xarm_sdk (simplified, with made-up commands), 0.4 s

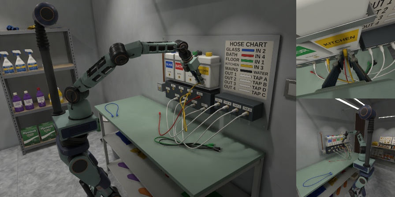R 733 -301 371, 57 -1 -82, -1 -100 0, 15. Base. Camera -204 -1215 700, 48 82 -32, 85 -53 -6
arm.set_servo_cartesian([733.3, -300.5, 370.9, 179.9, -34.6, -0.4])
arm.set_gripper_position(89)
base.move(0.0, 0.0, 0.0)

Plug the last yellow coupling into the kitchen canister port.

arm.set_servo_cartesian([730.6, -301.0, 371.9, 179.8, -34.6, -0.4])
arm.set_gripper_position(183)
base.move(-0.2, 0.0, 0.0)
